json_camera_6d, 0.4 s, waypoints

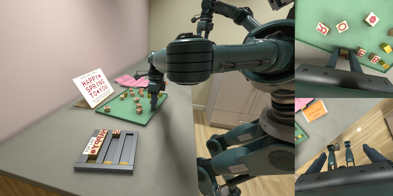R 333 -334 859, -3 90 43, 64 -31 70, 110. L 32 28 658, -4 90 44, 20 -43 88, 33. Base. Camera 338, 3 -90 -43
{"right": {"position": [0.333, -0.334, 0.859], "rotation": [-0.767, -0.299, 0.568, 0.642, -0.315, 0.699], "gripper": 0.110}, "left": {"position": [0.032, 0.028, 0.658], "rotation": [-0.978, -0.121, 0.168, 0.204, -0.425, 0.882], "gripper": 0.033}, "base": [0.000, 0.000, 0.000]}

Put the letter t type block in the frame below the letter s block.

{"right": {"position": [0.333, -0.334, 0.859], "rotation": [-0.767, -0.299, 0.568, 0.641, -0.315, 0.700], "gripper": 0.110}, "left": {"position": [0.032, 0.028, 0.658], "rotation": [-0.978, -0.121, 0.168, 0.204, -0.425, 0.882], "gripper": 0.014}, "base": [0.000, 0.000, 0.000]}
